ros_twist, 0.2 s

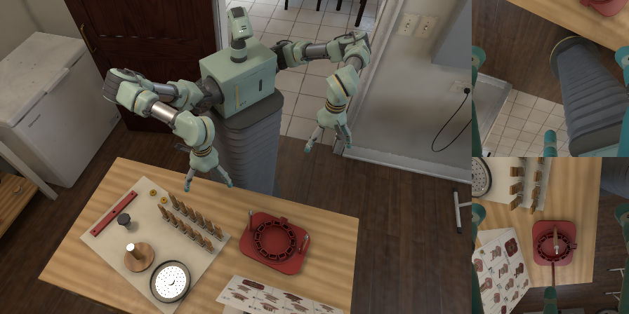R 363 -378 398, 0 0 -100, 0 100 0, 142, tips 0 -82 147, 71 41 147, -71 41 147. L 498 26 436, 0 0 -100, 0 -100 0, 142, tips 0 82 147, 71 -41 147, -71 -41 147. Base. Camera 891 -592 1279, -49 31 -81, 58 82 -4

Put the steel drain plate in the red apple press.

right_twist: {linear: {x: 0.003, y: -0.001, z: -0.001}, angular: {x: 0.00, y: 0.00, z: 0.00}}
right_gripper: {position: 0.142}
right_thumb: {thumb_x: 0.000, thumb_y: 0.000, thumb_z: 0.000}
right_index: {index_x: 0.000, index_y: 0.000, index_z: 0.000}
right_middle: {middle_x: 0.000, middle_y: 0.000, middle_z: 0.000}
left_twist: {linear: {x: 0.002, y: 0.001, z: 0.000}, angular: {x: 0.00, y: 0.00, z: 0.00}}
left_gripper: {position: 0.142}
left_thumb: {thumb_x: 0.000, thumb_y: 0.000, thumb_z: 0.000}
left_index: {index_x: 0.000, index_y: 0.000, index_z: 0.000}
left_middle: {middle_x: 0.000, middle_y: 0.000, middle_z: 0.000}
cmd_vel: {linear: {x: 0.040, y: -0.046}, angular: {z: 0.25}}
